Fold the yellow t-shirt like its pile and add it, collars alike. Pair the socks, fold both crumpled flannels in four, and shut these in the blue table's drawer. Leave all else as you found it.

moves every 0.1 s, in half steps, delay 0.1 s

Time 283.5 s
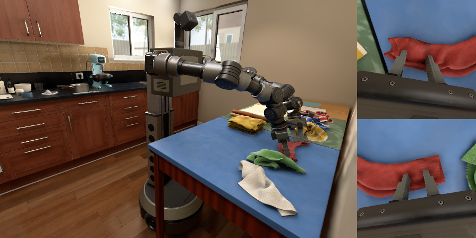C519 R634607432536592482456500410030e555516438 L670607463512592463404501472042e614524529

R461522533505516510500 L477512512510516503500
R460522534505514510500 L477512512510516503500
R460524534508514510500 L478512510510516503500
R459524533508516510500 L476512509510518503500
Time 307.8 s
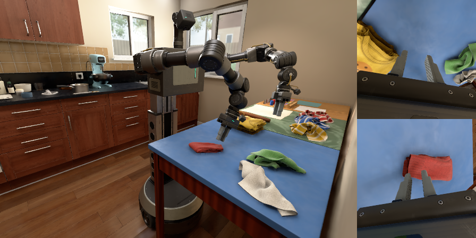C519 R555596444466592481419461456022e533493437 L638571472489599487486486402039e638486540

R490470497515502476500
R483480494512504477500
R478490494509510482500
R478496494507516485500
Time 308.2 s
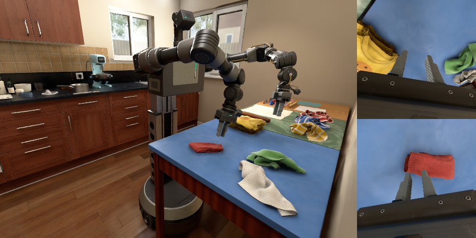C519 R553591443481598490413479455022e521488423 L638571472489599487486486402039e638486540

R476500493505520489500
R473502495505520489500
R466502494505520489500e456498461
R465504493505518489500
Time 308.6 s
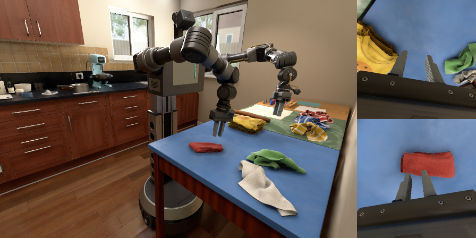C519 R548590442489599495407488466022e513488415 L638571472488599487486486402039e638486540

R463504492503518490500
R462506493503518490500
R462506493503518490500
R465506495503516490500
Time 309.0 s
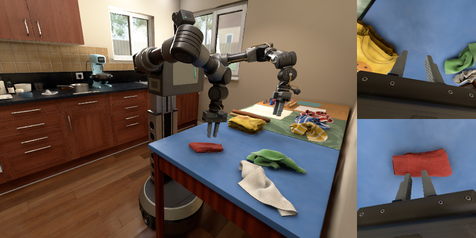C519 R541591440495600498403495478022e503489408 L638571472489599487486486402039e638486540

R472504497503512495500
R480504498502508497500
R489502498
hold
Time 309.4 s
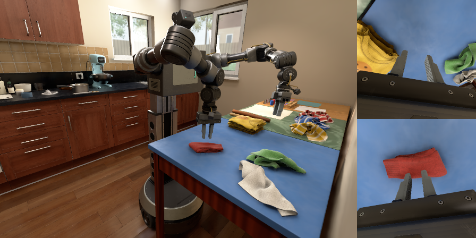C519 R536592440499600500401499485022e498491405 L638571472489599487486486402039e638486540

hold
R502506501500502500514
R504514500500504500500
R509524501498506499500
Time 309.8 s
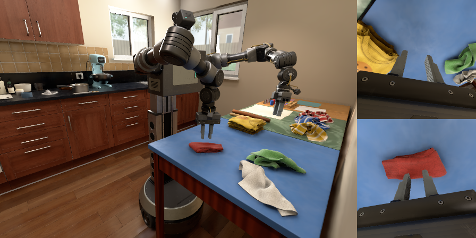C519 R536594440499600500401499486036e499492405 L638571472489599487486486402039e638486540

R511530502498508499500
R511534502501508498500
R512532500501508498500
R509530501
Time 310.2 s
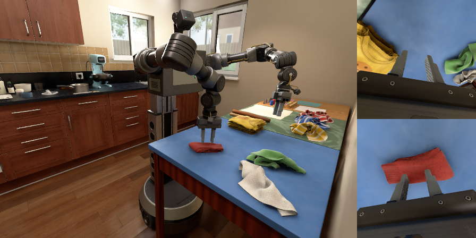C519 R538600440500600500400500492036e501497405 L638571472489599487486486402039e638486540

R506526501
R506520501
R504512500
R503506499
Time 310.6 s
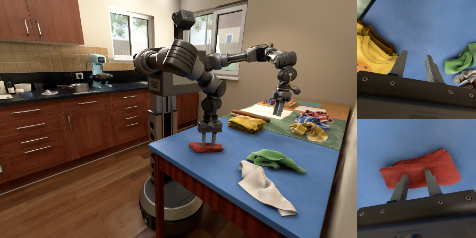C519 R540604440500600500400500492036e502501406 L638571472489599487486486402039e638486540

hold
hold
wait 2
R500502500
hold
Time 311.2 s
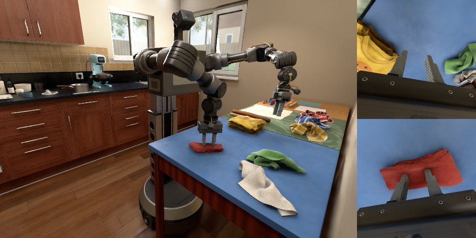C519 R540604440500600500400500492036e502501406 L638571472489599487486486402039e638486540

R500504500
hold
R499504502
hold
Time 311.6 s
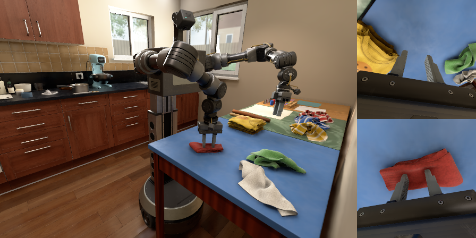C519 R540605440500600500400500492036e502502406 L638571472489599487486486402039e638486540

R500502500
R500502500
hold
R500502500
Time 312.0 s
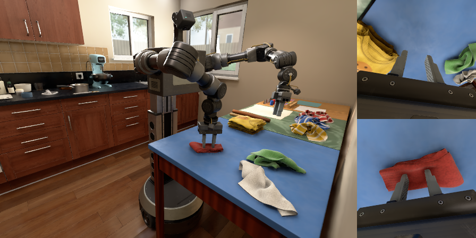C519 R540606440500600500400500492036e502502406 L638571472489599487486486402039e638486540

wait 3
R496502500
R488504500
R476504497499498502500
R465502495499496502500
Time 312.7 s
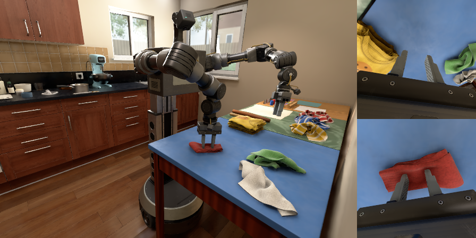C519 R538606440500600500400500492036e501503405 L638571472489599487486486402039e638486540

R457500493500494500500
R453500493500494500500
R452502494500494500500
R454502495500494500500
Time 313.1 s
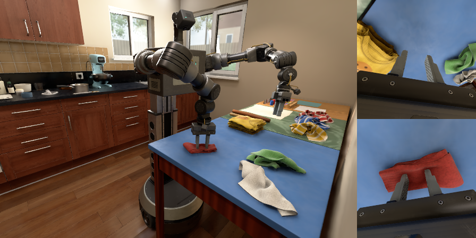C519 R529606439500600500401500488036e495502402 L638571472489599487486486402039e638486540

R455502494500494500500
R455502494500494500500
R455502494500494500500
R455502494500494500500
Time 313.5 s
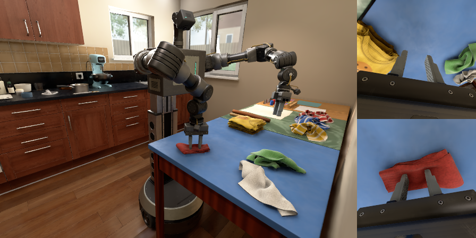C519 R520606438500600500401500484036e488503399 L638571472488599487486486402039e638486540

R455502494499494502500
R455502494499494502500
R454502495500494500500
R455502494500496500500
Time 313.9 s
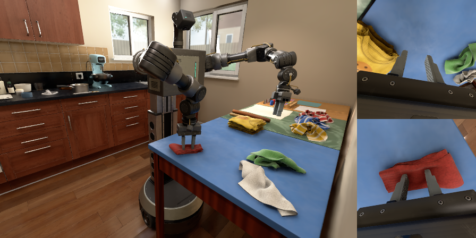C519 R512606436500600499402500480036e481503396 L638571472488599487486486402039e638486540

R452502494502494501500
R455502494500494500500
R455502494500494500500
R454502495500494500500
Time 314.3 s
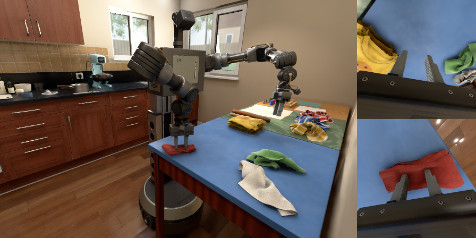C519 R503606435500600499403500476036e472504394 L638571472489599487486486402039e638486540

R456502495
R461502495500496500500
R470502496500496500500
R476502497
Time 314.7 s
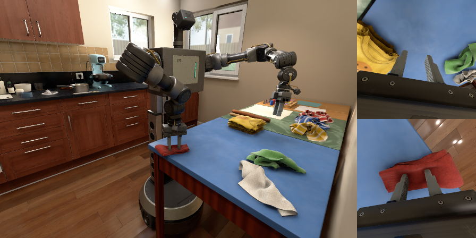C519 R495606434501600500404501473036e464505393 L638571472489599487486486402039e638486540

R485502498
hold
hold
hold
R504482498499498502514e502492501
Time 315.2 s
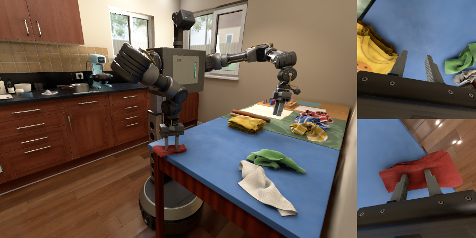C519 R493606434501600500404500473036e462505392 L638571472489599487486486402039e638486540

R509460496499500502500e497480501
R520444494500508500500e499464502
R529444494500516500500
R537450492500526500500
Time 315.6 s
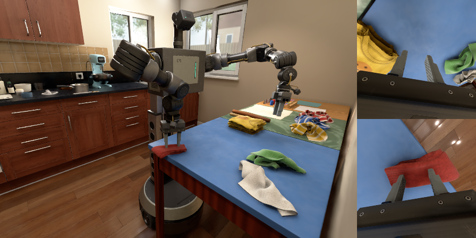C519 R496599433500600499403500475050e462499393 L638571472489599487486486402039e638486540

R545460492502532501500
R551466489502536501500
R556470489502534501500
R558474489500534500500
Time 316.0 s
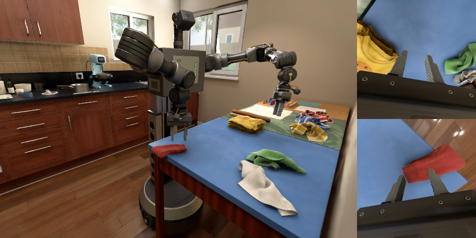C519 R505591431500600500400500497050e468492394 L638571472489599487486486402039e638486540

R559478491500534500500
R562482491500536500500
R565484490500536500500
R562488491500536500500
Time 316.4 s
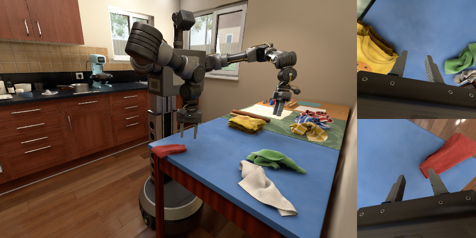C519 R516587430500600500402499520050e476489396 L638571472489599487486486402039e638486540

R559492491500536500500
R558496493500536500500e543494514
R557500495500534500500
R556500496500534500500
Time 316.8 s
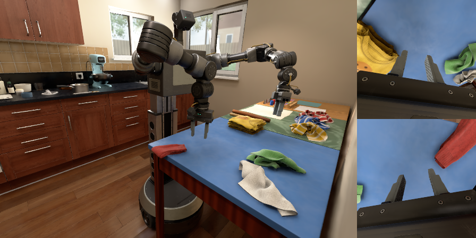C519 R528585428499600501410499544050e484488399 L638571472489599487486486402039e638486540

R556500496500534500500e544494520
R557500495498536499500
R557500495498536499500
R558502497500536500500
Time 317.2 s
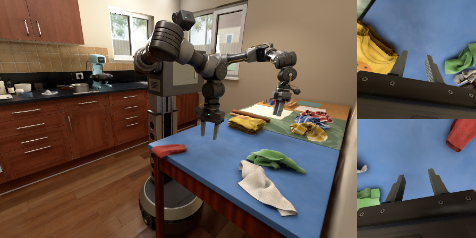C519 R539585427499600500423499564050e493488403 L638571472489599487486486402039e638486540

R558502497501534498500
R559502499501536498500
R557502499498534499500
R558504500498534499500
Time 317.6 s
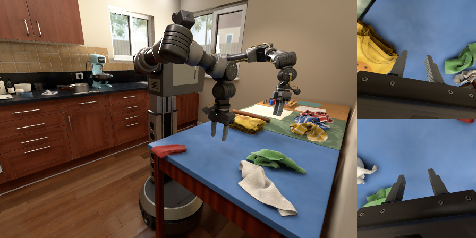C519 R551586426500600501441499580050e501491406 L638571472489599487486486402039e638486540

R558504500500536500500
R558504500500536500500
R558506500500534500500
R553506502498530499500
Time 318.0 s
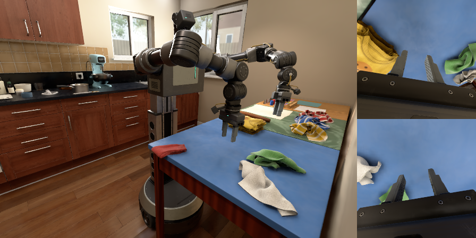C519 R562587426499600501461499592050e510494412 L638571472489599487486486402039e638486540

R544506501498526499500
R532504501498520499500
R523502500500516500500e520502517
R513500501e509498508
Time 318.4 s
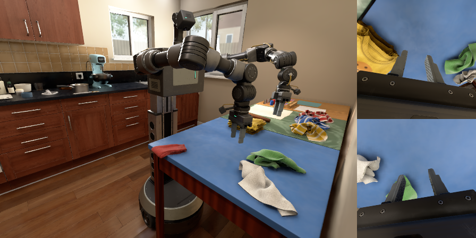C519 R570588426500600501477499597050e515496416 L638571472489599487486486402039e638486540

Re504496505
hold
hold
hold
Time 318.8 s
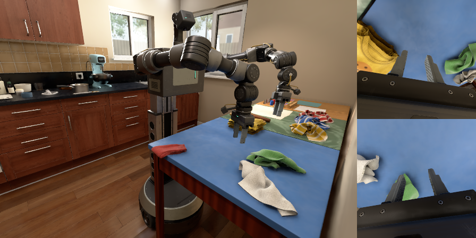C519 R572588427500600501480499598050e516495417 L638571472489599487486486402039e638487540

R500504500495496497484
R502508501490492494500
R503512502485486491500
R503514502481482489500
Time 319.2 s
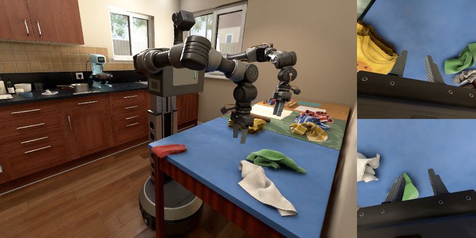C519 R572589427502600496476504597043e516495416 L638571472489599487486486402039e638487540

R503516502478480487500
R503516502477478488500
R505516503477478488500
R505516503477478488500
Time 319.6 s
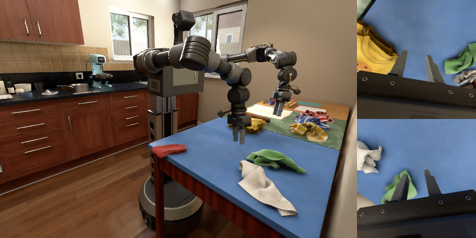C519 R573592427512598483464520591034e516496417 L638571472489599487486486402039e638487540

R505516503478478487500
R505514503478478487500
R505514503476480485500
R505514503476480485500
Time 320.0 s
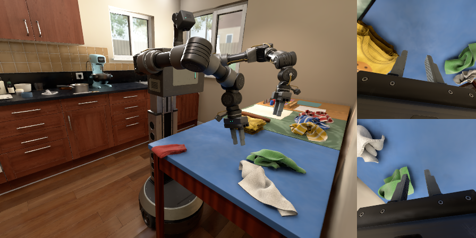C519 R574595427523593470454537580034e517498417 L638571472489599487486486402039e638487540

R505514503477480488500e514510511
R507514504477478488500e517506515
R505512503478480489500e512508512
R502512504483484490500
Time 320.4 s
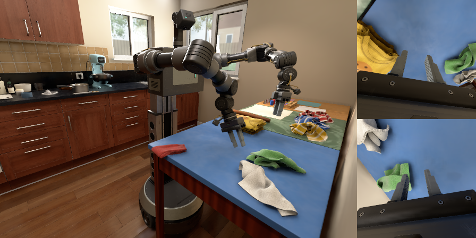C519 R575598428536584460447553566034e520499420 L638571472489599487486486402039e638486540

R503506502486488492500
R502506501490492494500
R502502501
R499502502498498499500
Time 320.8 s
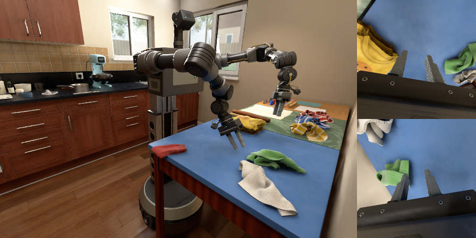C519 R576599428543579456445562557034e521502421 L638571472489599487486486402039e638486540

R500500500
hold
hold
R501494494504500505500
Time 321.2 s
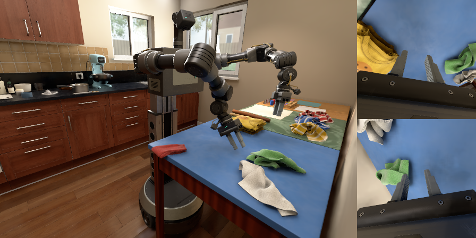C519 R576599429544579456445562556034e521502420 L638571472489599487486486402039e638486540

R505490489510500511500
R510484480517500518500
R513484475522498522500
R515486472524498526500
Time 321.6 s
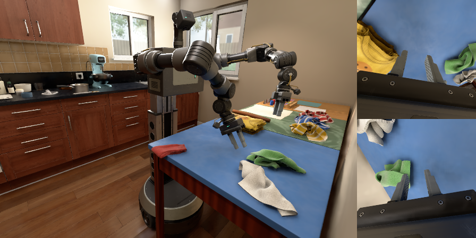C519 R577597426537585463440552561034e517498417 L638571472489599487486486402039e638486540

R516492474524498526500
R516496474525498524500
R517502473525498524500
R515512472525498524500
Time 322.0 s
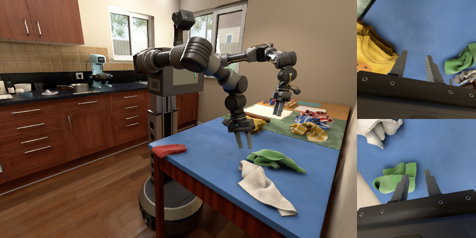C519 R580596421521595478432530567034e517497417 L638571472489599487486486402039e638486540

R516520474525498524500
R513524482520498521500
R509522489512498514500
R502522497
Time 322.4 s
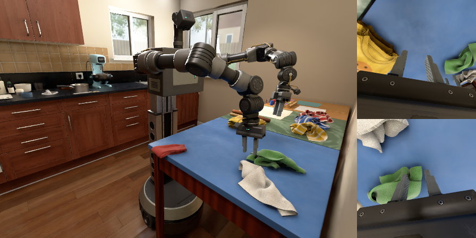C519 R583600416506600493428509569034e524503424 L638571472489599487486486402039e638486540

R501518498502500501500
R500512500
hold
hold
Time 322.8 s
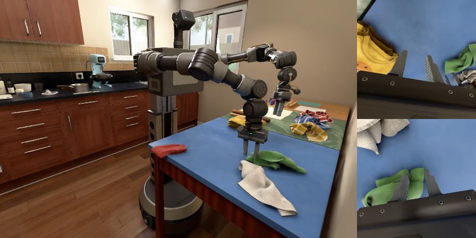C519 R583603416505600495428507569034e525506424 L638571472489599487486486402039e638486540

R500500500
hold
R498502499
R498504499
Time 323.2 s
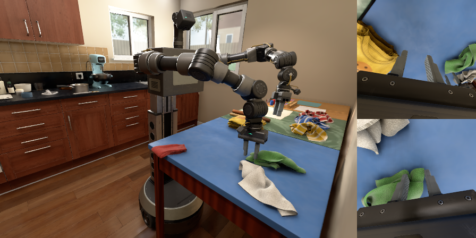C519 R583603416505600495428507569034e525506424 L638571472489599487486486402039e638486540

R500508500
R499512502
R499514502
R497516501
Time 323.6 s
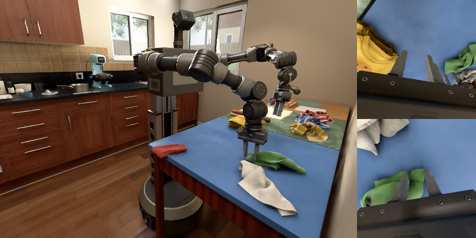C519 R583605416505600495428507569034e525507425 L638571472489599487486486402039e638486540

R499514502
R499510502501500498497e501500498
hold
R500502500
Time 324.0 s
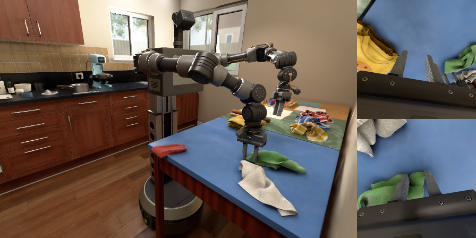C519 R583607416505600495428507569034e525508425 L638571472489599487486486402039e638486540

hold
hold
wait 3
R499502502500500500490
R499502502500500500490
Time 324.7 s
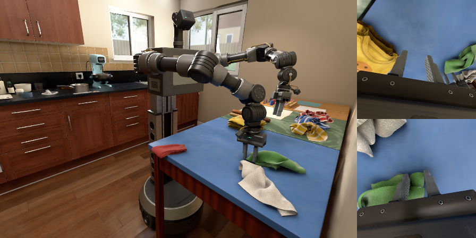C519 R583607416506600495428508569031e525508424 L638571472489599487486486402039e638486540

R500502500500500500490
R498500499501500503490
R498502499501500503490
R498502499500500500490
